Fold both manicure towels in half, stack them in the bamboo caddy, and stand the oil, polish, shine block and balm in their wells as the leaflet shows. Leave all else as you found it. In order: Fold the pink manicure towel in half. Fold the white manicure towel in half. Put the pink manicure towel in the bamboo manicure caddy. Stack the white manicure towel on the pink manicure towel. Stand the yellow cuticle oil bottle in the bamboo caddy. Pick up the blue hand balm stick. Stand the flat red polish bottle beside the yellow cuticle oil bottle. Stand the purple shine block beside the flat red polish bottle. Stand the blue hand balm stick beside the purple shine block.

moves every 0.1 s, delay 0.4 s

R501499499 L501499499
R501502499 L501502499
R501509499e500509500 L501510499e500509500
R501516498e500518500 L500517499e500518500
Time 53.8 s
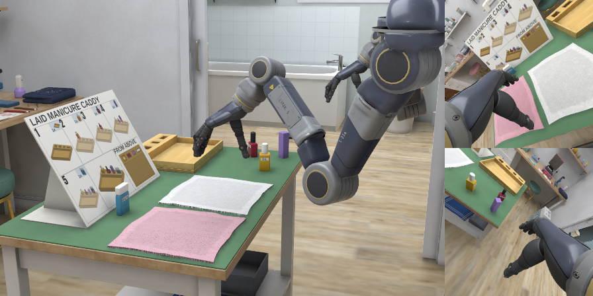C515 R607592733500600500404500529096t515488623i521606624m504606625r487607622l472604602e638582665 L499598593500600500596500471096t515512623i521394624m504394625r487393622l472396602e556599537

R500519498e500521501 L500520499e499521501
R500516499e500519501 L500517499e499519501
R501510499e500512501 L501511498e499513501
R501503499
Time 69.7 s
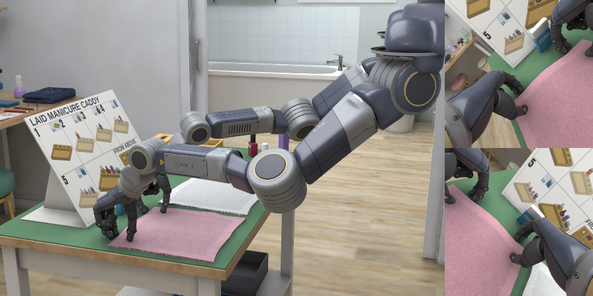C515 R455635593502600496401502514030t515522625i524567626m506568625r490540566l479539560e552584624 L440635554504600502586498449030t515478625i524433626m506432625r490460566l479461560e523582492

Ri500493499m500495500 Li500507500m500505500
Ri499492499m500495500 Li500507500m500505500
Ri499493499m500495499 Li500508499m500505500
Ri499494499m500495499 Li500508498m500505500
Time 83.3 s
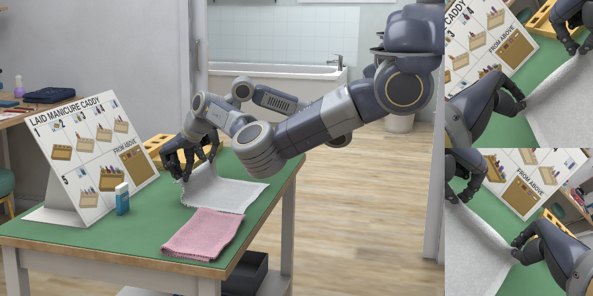C515 R490618654501600496402501518000t515531624i524545624m507546624r489542556l478542551e588599656 L475618615503600502584499445001t514469624i519453624m507454625r490457556l478458551e518578523

R535515486 L535515486
R530518487 L530518488
R525520489 L525520490e511514490
R519519492 L520520492e509511491
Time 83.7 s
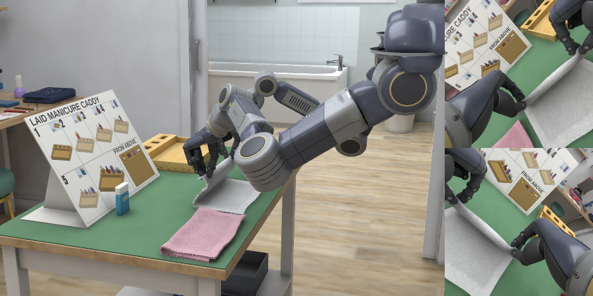C515 R507617648501600496402501518000t515531624i524545624m507546624r490543556l478542551e600607649 L491617608503600502584499445001t514469624i519453624m507454625r490457556l478458551e521585515

R513517495 L514517494
R508514497 L509513497
R506509498 L505509498
R503505498t502521494i497495498m498493496l500499501 L503506498t503479493i501510496m498507495r500500501
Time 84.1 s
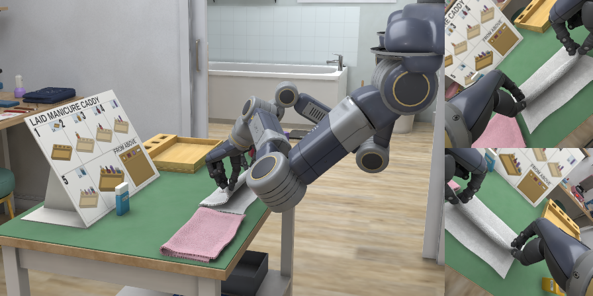C515 R519625642501600496402502518000t515531624i524545624m507546624r490543556l478542551e611615635 L503625603503600502584498445001t514469624i519453624m507454625r490457556l478458551e526591510

Rt501512497i499503500m499503499r500500503l501498502 Lt502488497i503501499m499498498r501502503l501502502
Rt500502500i500515502m500513501r500496506l501499505 Lt500498499i503486502m499486501r500501505l500501504
Rt499498500i500517502m500517501r501496507l501499505 Lt500502500i501484501m500483501r500501505l500501505
Rt499495501i500517500m499516501r500499506 Lt499504501i501485500m499484501r500501504l500501504
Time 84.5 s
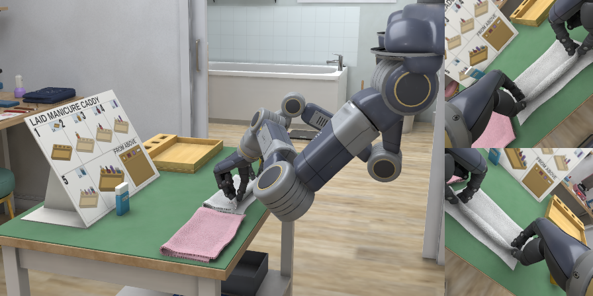C515 R522630641501600496402502518000t515531624i524545624m507546624r490543556l478542551e614616629 L507631602504600502584498445001t514469624i519452624m507454625r490457556l478458551e529594508

Ri499509499m499508500 Li501493499m499493500r500500502l500500502
Rt500498500i500503499m499502500r500500502l500500502 Li500498500r500500502l501500502
Ri500499500m500499500r500500501 Li500501500m500501500r500500502
Rr500500501l500500502 Lr500500502
